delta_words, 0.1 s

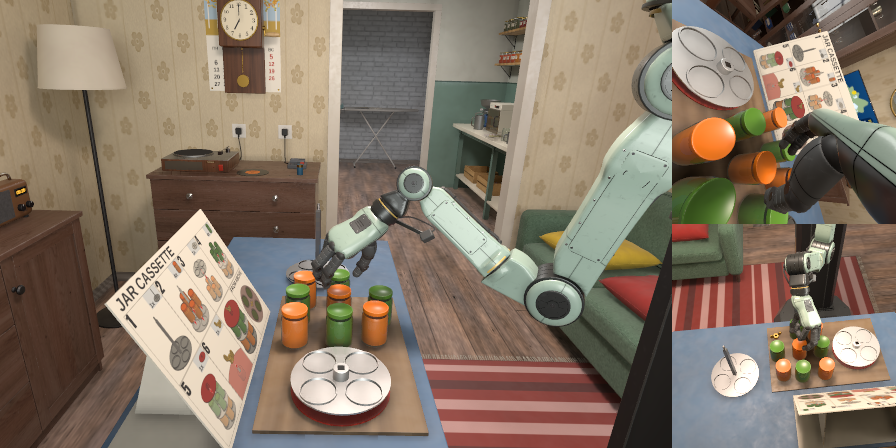R 23 432 881, -22 91 36, -86 0 -52, 66, tips 19 13 149, 30 99 150, 8 99 150, -13 48 80. Base. Camera 563, 1 33 94, 100 -2 0

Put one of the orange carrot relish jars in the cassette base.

R down 7 tipaway 0t500500500i500500500m500500500r499500500 B500500500
